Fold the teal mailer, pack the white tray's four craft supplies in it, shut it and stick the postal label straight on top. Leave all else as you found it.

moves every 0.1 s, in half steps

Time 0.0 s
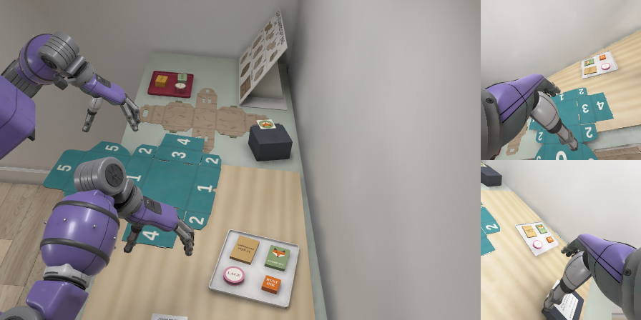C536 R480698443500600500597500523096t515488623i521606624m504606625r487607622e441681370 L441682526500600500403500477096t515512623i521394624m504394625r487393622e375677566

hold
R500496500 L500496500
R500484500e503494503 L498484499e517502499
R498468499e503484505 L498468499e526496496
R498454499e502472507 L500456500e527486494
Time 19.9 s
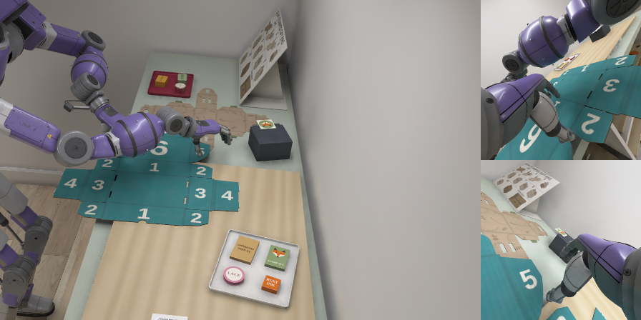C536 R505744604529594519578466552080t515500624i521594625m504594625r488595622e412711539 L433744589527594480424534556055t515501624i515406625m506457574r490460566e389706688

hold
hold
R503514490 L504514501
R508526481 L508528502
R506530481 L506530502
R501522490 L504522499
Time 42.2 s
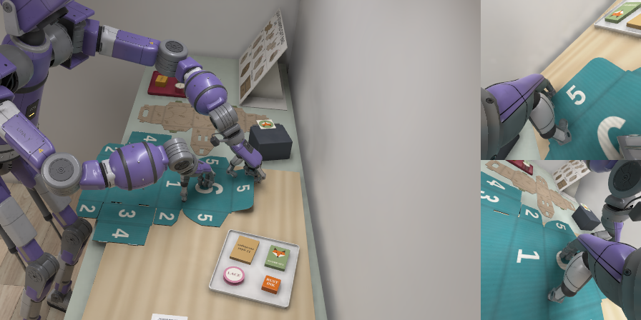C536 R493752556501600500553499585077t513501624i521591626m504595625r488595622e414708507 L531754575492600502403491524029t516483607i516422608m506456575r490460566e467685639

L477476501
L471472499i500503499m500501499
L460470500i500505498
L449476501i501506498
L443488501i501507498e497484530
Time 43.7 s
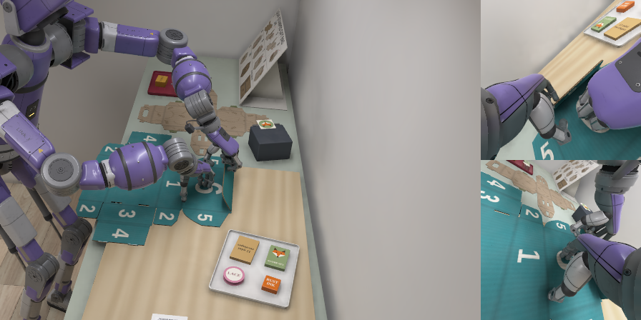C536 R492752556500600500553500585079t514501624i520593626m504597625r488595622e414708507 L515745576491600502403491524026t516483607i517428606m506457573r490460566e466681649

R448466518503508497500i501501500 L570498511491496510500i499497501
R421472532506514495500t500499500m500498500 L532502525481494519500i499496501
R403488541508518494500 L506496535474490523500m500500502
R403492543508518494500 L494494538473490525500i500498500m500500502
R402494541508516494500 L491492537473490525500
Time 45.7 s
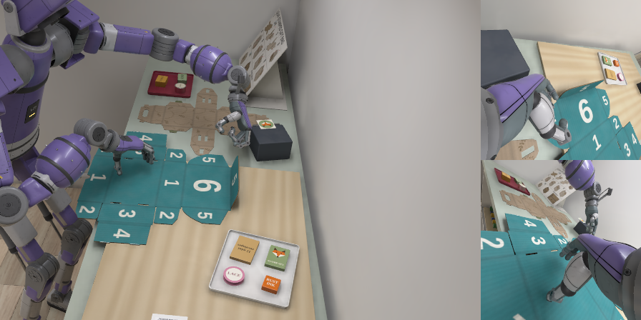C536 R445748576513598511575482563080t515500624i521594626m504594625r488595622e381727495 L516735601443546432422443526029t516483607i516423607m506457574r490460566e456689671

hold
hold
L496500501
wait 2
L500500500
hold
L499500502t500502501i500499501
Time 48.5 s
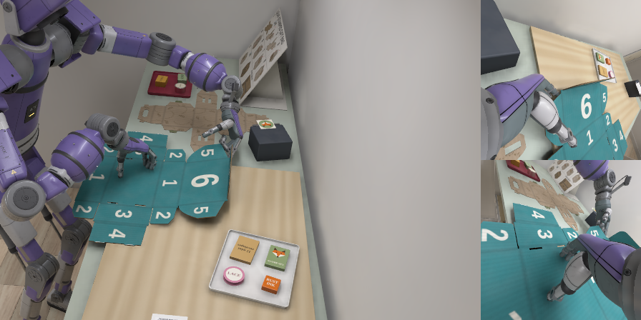C536 R445752576500600499574501568077t514501625i521594626m504592625r488595622e391725499 L509739597441534427426441532066t515508624i515398625m506457575r490460566e453694673

Rm500507501 L488470498499516497500
Rt501498499 L494486498
Ri499501500m500508502
Lr500500499
R498526499m500509502 L500500500498502499500i501502501
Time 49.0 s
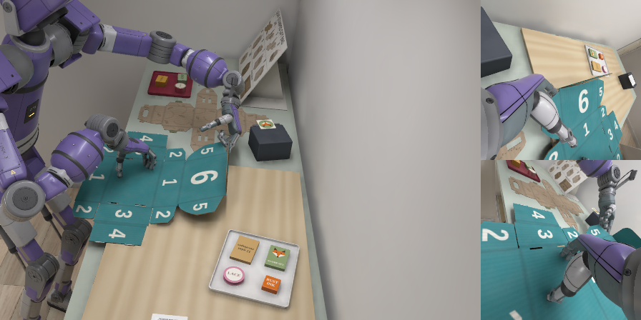C536 R445752576500600499573501568079t515499624i521594626m504592624r488595622e391725499 L507734597436535432428442539066t515508624i514397624m506457575r490460567e454693673

L499494497497508497500
Ri500500499m501510502 L495486494495516496500i501503501
L494480492494520494500
Rm501511502 L492478491494524494500i502503501
L487470496490528491500i502503501e513488485
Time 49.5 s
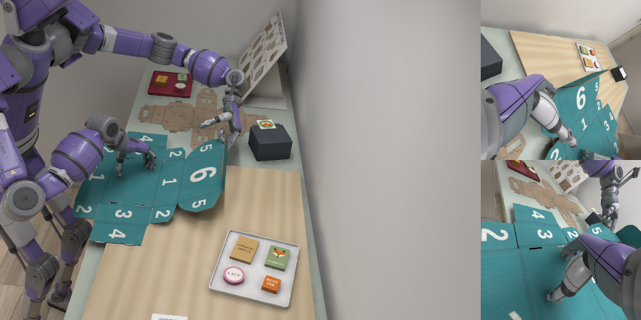C536 R446752576500600499573500568078t515499624i521594625m504592624r488595622e391725499 L505732597430535438430446548066t515508624i514398625m506457575r490460567e456693670

Rm500512502 L480462502488532490500
Rm500513502 L477462507487534488500
L474464509487536488500
Rm500514502 L475472507490536486500
Ri500500501 L475478505494538486500
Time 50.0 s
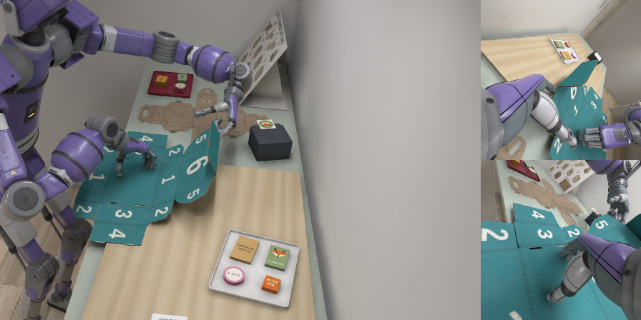C536 R445752576500600499574500568079t515499624i521594625m504592624r488595622e391725499 L499723598419538456442459570065t515508624i516399625m506457575r490460567e458690667

Rm500515503 L476484503494536486500
L476488503494536486500i500502501
L476494503494534486500
Rm500516502 L477498501493536483500
L479502500490534484500
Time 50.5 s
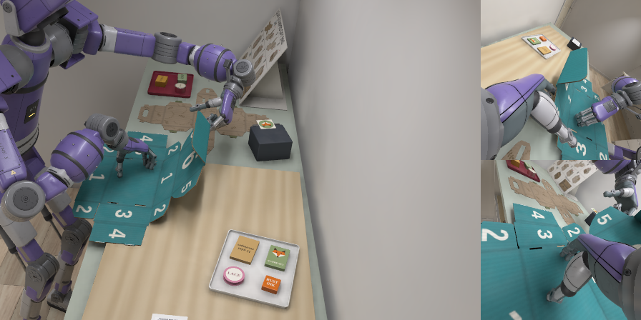C536 R445752576501600499574500568079t515499624i521594626m504592625r488595622e391725499 L492719600415549481464471589066t515508624i515398625m506457574r490460567e460689664

Rm500517501 L479506500490536484500
L480508502488534484500
Rm500518501 L483508501484532483500
L485510502482530484500e502500494
Rm500518500 L483512501482530484500
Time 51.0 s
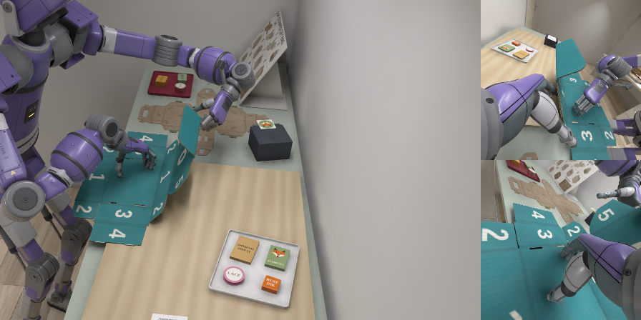C536 R445752576501600499574500568079t515499624i521594626m504592625r488595622e391725499 L487721601420561498487486598065t515508624i515399625m506457575r490460567e461690661

Rm500519500 L481512500481530486500
L477510499483528488500
Rm499519500 L467506498487522494500
L454500498496516501500
L446498500501510504500i501500500
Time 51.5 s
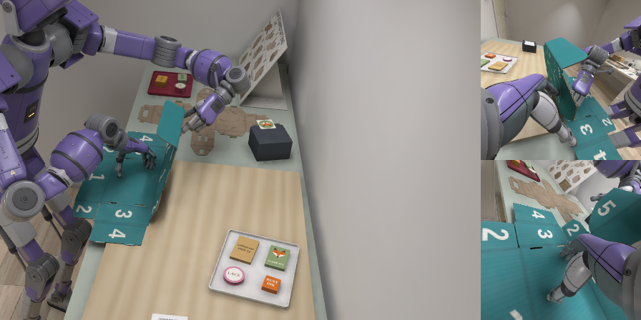C536 R445752576500600499574500568079t515499624i521594626m504593625r488595622e391725499 L481723601427568506506498600065t515508624i515399625m506457575r490460567e459692663

R500526500 L446496500501504504500
L462498501
L491500501
Rm500519500 L539504502500498500500
L579508502499494497500i501500500
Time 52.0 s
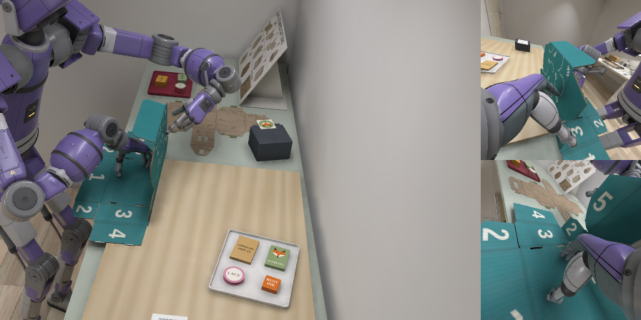C536 R445752576500600499574500568080t515499624i521595626m504593625r488595622e391725499 L474722601426566508508498600065t515508624i515399625m506457575r490460567e457693666

L581506502506484500500
L558500503513476506500
L534494504517472512500i500499500e507482498
Ri500499499 L525492501519470514500
L523492501520470517500
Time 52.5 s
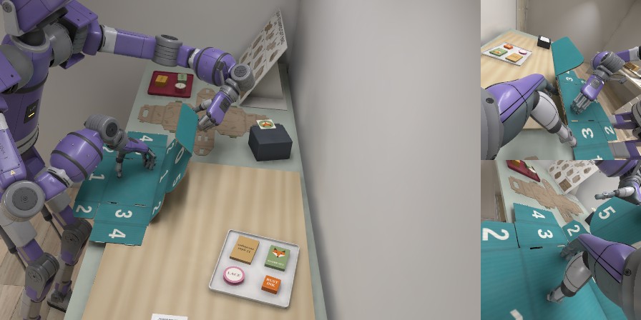C536 R445752576500600499574500568079t515499624i521594625m504593625r488595622e391725499 L487721601421561499489487599066t515508624i515398625m506457575r490460567e461690661

L523494501517470518500
Ri500501500 L524496503514468517500
Rm499519500 L525498501512466516500i501500500
L525500501511466518500
L525502499509466518500
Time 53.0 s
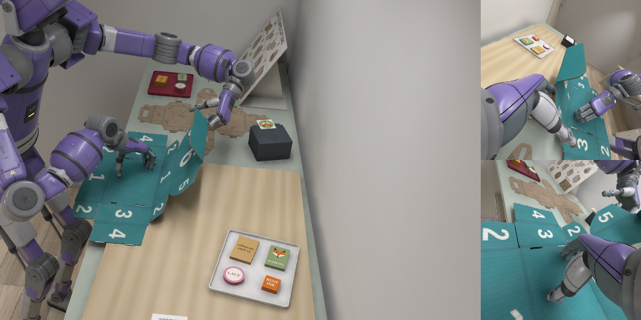C536 R445752576500600499573500568080t515499624i521594625m504593625r488595622e391725499 L492719600415550483465471589065t515508624i516400625m506457575r490460567e460689663

L527508500507466517500
L528514498505466516500i499498499
L528520496505464518500
R501522498 L530522497505464516500
R502504486495504509500 L530528497508464515500
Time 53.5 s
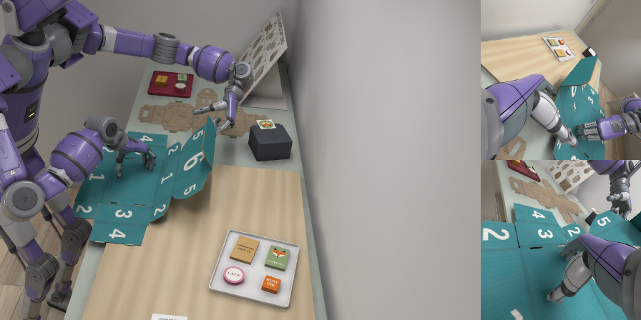C536 R445752576500600499573501568080t515499624i521594625m504594625r488595622e391725499 L498722598417538459445460574064t515508624i515402626m506457575r490460567e458691666

R504482468495508509500 L531532495509466511500i500496499
R507478437496514507500 L521524494508476507500e497498510
R506484412497518503500m500491501 L508510496
R505498397499522502500m501485501
R505500395500522500500m501485500 L497502501500500500500
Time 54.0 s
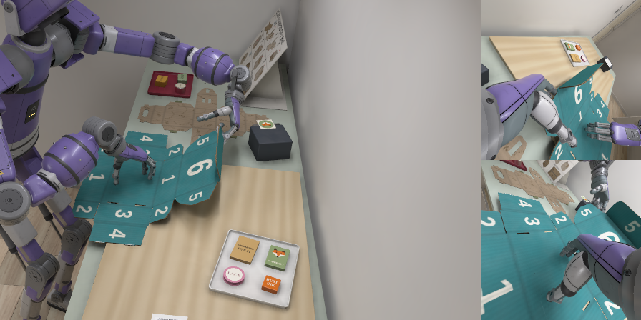C536 R446749562497600497580504560086t515499624i521594625m503606626r488595622e384720489 L503726597423536448437453561066t515508624i515399625m506457575r490460567e457691668

R509500396500522500500
R509502396500522500500
R507502395500522500500
R505502395500522500500
R506502393500522500500
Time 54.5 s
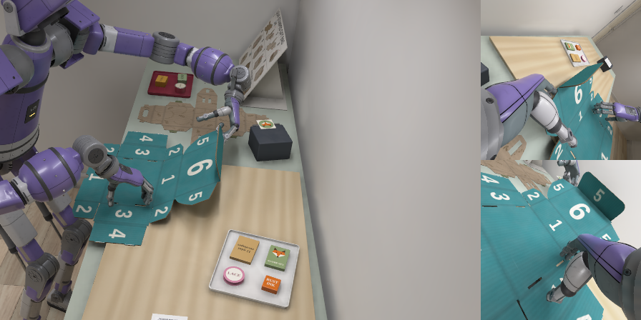C536 R448748533497600499591504541080t515499624i521594625m504595625r488595622e370712478 L502726597423536448437453561066t515508624i515398625m506457575r490460567e457691669

R507502395501522498500
R507504397501522498500
R506512401500522500500e462468480
R504528432500516500500
R503542470
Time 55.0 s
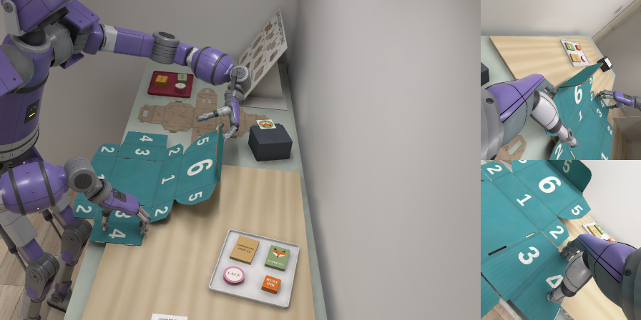C536 R450751508497600500597503524080t515499624i521594625m504595625r488595622e359705473 L502726597423536448437453561066t515508624i515398625m506457575r490460567e457691669

R499536496
L503502499
R496528499498500506500i500500501m498502502
Rm498503502
Rt500500501
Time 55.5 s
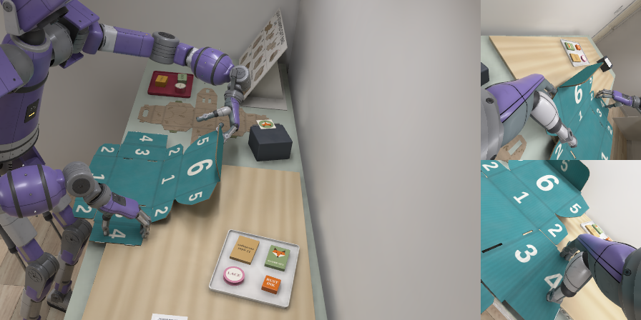C536 R451752508501600500597499524079t515499624i521594626m505592624r488595622e359705473 L502726597423536448437453562066t515508624i515398625m506457575r490460567e457691668

Rm497504502 L503500499
hold
Rm497505502 L503500497
Rm497506502 L506500495
hold
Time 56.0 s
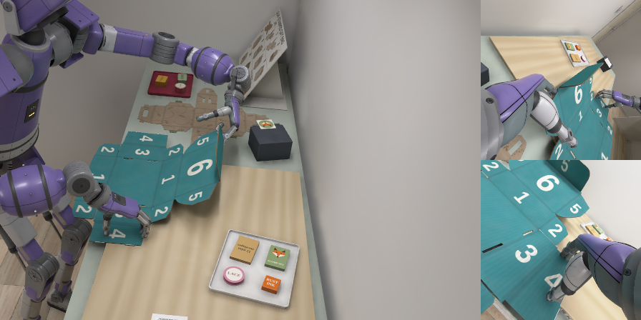C536 R451752508500600500597500524078t515500625i521594626m505592625r488595622e359705473 L502726597423536448437453561066t515508624i515398625m506457575r490460567e457691668

Ri501501500m497507502
Ri501501499
Rt501499499m497508502
R495530496 L496494499498506499500
R495534496i499500500m497509502 L487480502494520494500
L480472504491530489500
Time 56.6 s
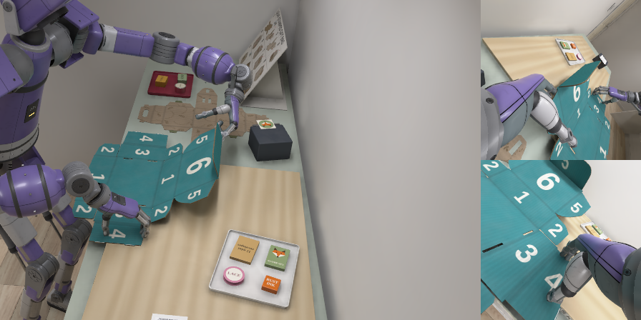C536 R451752508501600500597499524079t515499624i521595625m504592625r488595622e358705473 L500723598420537454441457568066t515508624i515398625m506457575r490460567e458691667

Rm496510502 L476474503492536487500
L477480501494536486500
Rm496511502 L477484499495536484500
Rt502500501 L479488500495534484500
Rm496512502 L480494498493534483500
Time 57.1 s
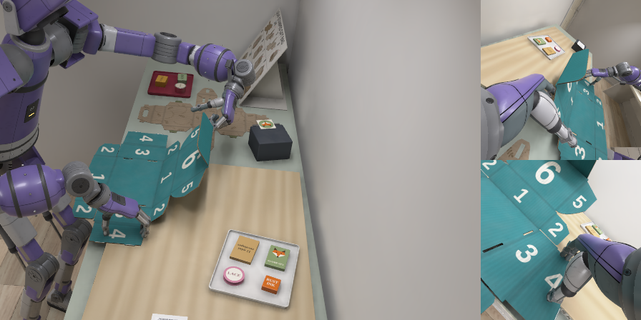C536 R450752508501600500597499525079t514500624i521594625m504592625r488595622e358705473 L494719600415547477459468586066t515508624i515398625m506457574r490460567e460689664

L480500498492534485500
R497536495m496513502 L480504498490534484500
Rt502499500 L480506496490534484500
L482508497488532484500e505498489
Rt502499500m496514501 L484508497484532483500e504498493
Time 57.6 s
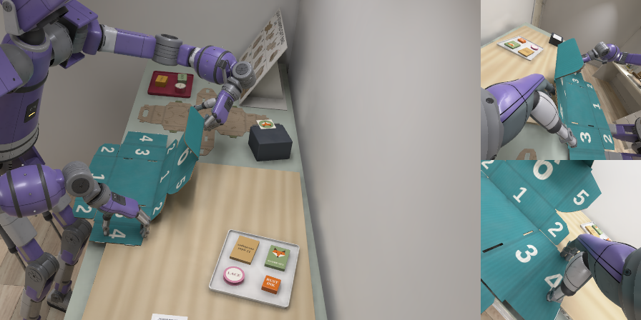C536 R451752508501600500597499525079t515499624i521594625m504592625r488595622e358705473 L488720601419558496482482597066t515508624i515398625m506457575r490460567e461690661

Rm496515501 L486508498482530484500
R495536496m496515501 L487512496482530484500
L485512495481528486500
Rm501498500 L475508494484526491500
Rm503490499 L458502495490520497500
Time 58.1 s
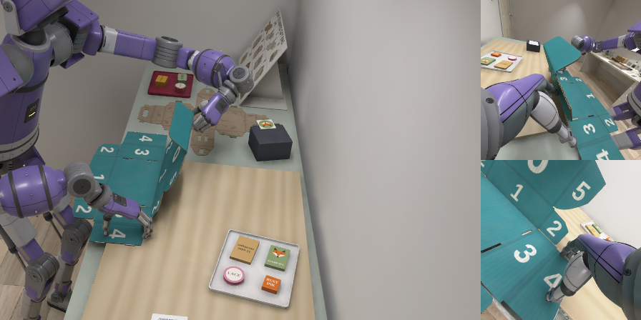C536 R451752508500600500597500524085t516499624i521594625m501604626r488595622e359705473 L483723601426568505505498600066t515508624i515398625m506457575r490460567e461691660

Rm503489499 L443496495497512503500i501501500
L434494496500506506500
Rt500501500i500500501 L430496497
Rm501497500 L427504498503500505500e474500551
Ri499500501 L432514498
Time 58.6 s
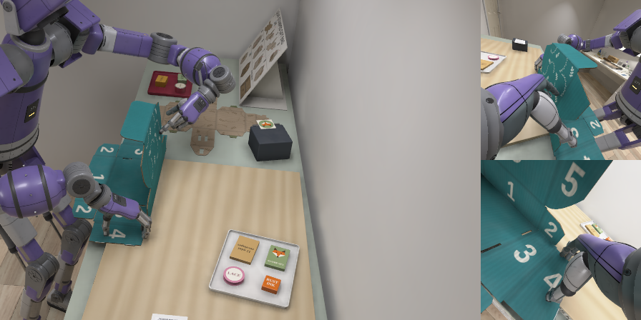C536 R451752508500600500597500524082t516499624i522594626m504596625r488595622e359705473 L465722601425565508509498600066t515508624i515399625m506457575r490460567e455693671

Rt499501500m501497500 L437524499501500504500
L444534499
Rm501496500 L453542498501502504500
L463550499501504504500
Rt499502501 L471554497
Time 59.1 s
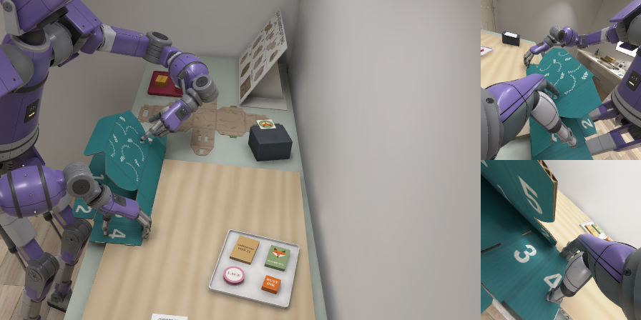C536 R451752508501600500597499524082t516498624i521594626m504596625r488595622e359705473 L453731601423563509510498599066t515508624i516398625m506457575r490460567e450696677

Rm501495500 L497538497
Rt498502501 L543502497501498498500
L581474496499496496500e529486467
Rt498502500m501494500 L599470497499498496500i499501500
L601484498501500496500i499502500
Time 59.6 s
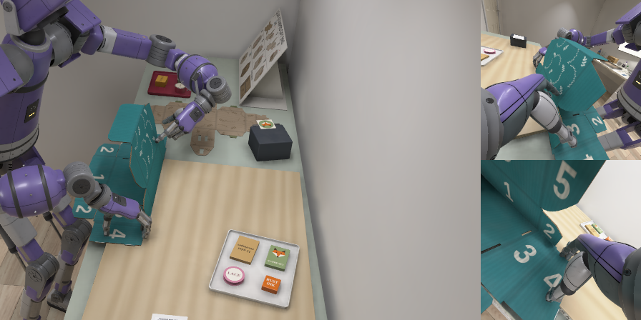C536 R451752508500600500597500524081t516499625i521594626m504596625r488595622e359705473 L467730601424565508509499600065t515508624i515399625m506457575r490460567e454696671

Ri498501499 L597506497502500494500i499503501
L590520499500498494500i500504501
Rt498503500m501493500 L576530498i500501501
R492522500 L555528511i500498500
R492498500 L532516539i500497499
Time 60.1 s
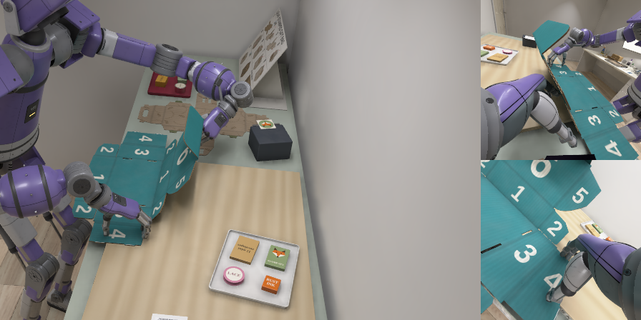C536 R451752508500600500597500524082t515499624i521595625m504596625r488595622e359705473 L484735602426566507508499600065t515508624i515401626m506457575r490460567e461696655

R494472500t498503500 L514502563503498499500
R497446501t499500500m501492500 L501496570507492498500i500498500
R499446504t501499500i501499500m500502500 L493496563510484501500e479484562
R499472502t501498500m499505500 L490498553514478502500
R500492500 L487498548516472503500
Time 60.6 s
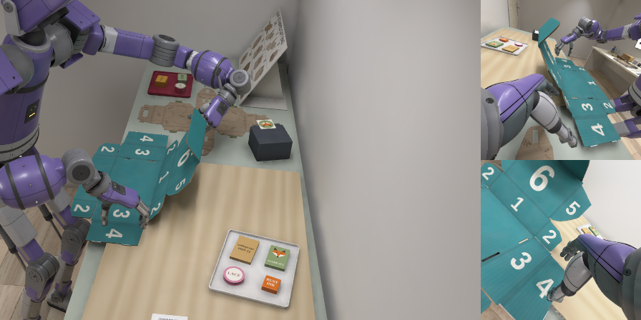C536 R450743508498600499597502524078t514500624i520594625m505592625r488595622e360702472 L485734617425566504498492600065t515508624i515399625m506457575r490460567e457693667

L486498546516472503500
Rm500501500 L485496548515472505500
L485498548515472505500
L488498538513476504500
hold
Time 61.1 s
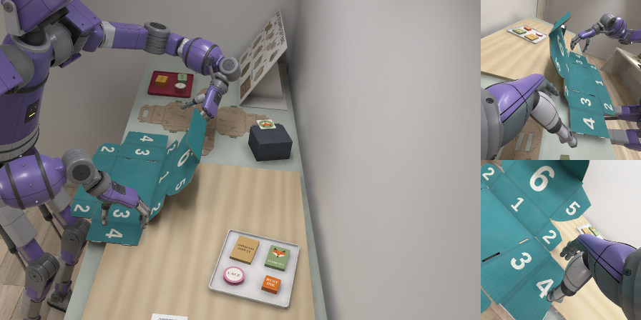C536 R450743508498600499597502524079t515500624i521594625m504594625r488595622e360702471 L481733628423564494474478594066t515508624i515398625m506457575r490460567e448689683

L498500506
hold
hold
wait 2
L497502501
hold
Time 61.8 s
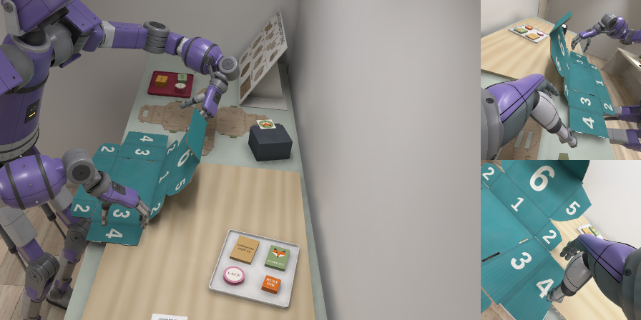C536 R450743508498600499597502524079t515500624i521594625m504594625r488595622e360702471 L481733629423564494474478594066t515508624i515398625m506457575r490460567e447689684

L499502502
hold
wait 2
B496497505
B489490514
B479482525
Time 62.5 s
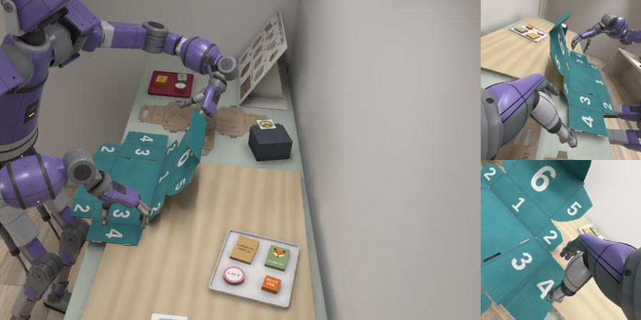C536 R450743509497600499597503525079t515500624i521594625m504594625r488595622e360702471 L479734630423563492472478593066t515508624i515398625m506457575r490460567e444689684

B471475534
B465470542
B461466548
B459463551
B457461553
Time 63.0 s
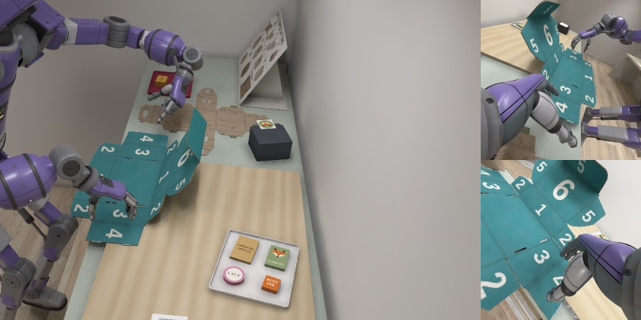C536 R439743514498600499592503539079t515500624i521594625m504594625r488595622e357702464 L450734639425564481459478588066t515508624i515398625m506457575r490460567e408689687

B458462551
B462465547
B467471541
B475478532
B482485523
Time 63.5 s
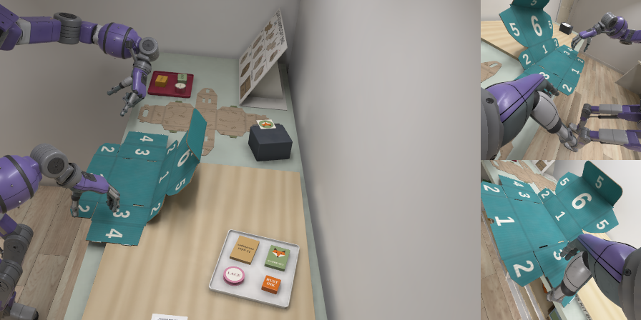C536 R428743518498600499585502553079t515500624i521594625m504594625r488595622e354702455 L419733642429564470445478581066t515508624i515398625m506457575r490460567e370689684

B491492511
hold
hold
hold
hold
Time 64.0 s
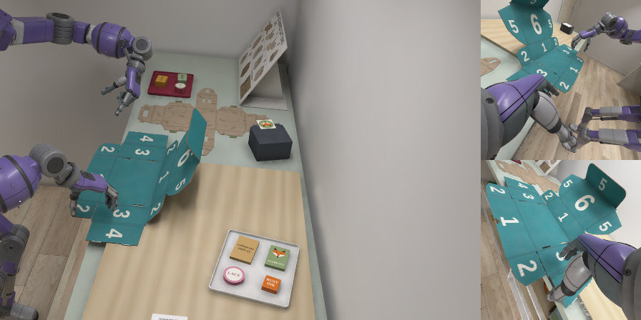C536 R427743519498600499584503555079t515500624i521594625m504594625r488595622e354702454 L416734643430564468444478580066t515508624i515398625m506457575r490460567e366689683

hold
hold
hold
R511500512500492500500 L497506463500498485500t500496500i500506500
R521500521500482500500 L493510427501494471500t500490500i500512500
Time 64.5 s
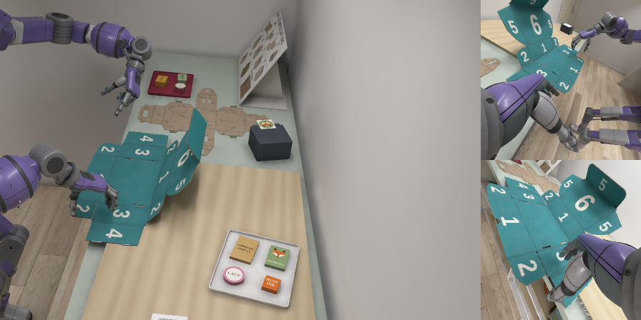C536 R427743519498600499583503556079t515500624i521594625m504594625r488595622e355703455 L416734641432566468443479579064t515507624i515400625m506457575r490460567e364689684

R527500527500478500500 L489514409503492463500t500489499i500513495
R527500527501478498500 L491514407502492461500t500490494i500513487
R529500528501478498500 L491516407502492461500t500489488i501512484
R527500527502478501500 L491516407501492463500t501489484i501503492
R527498527502478501500 L490516405501490463500t500495491i501502495
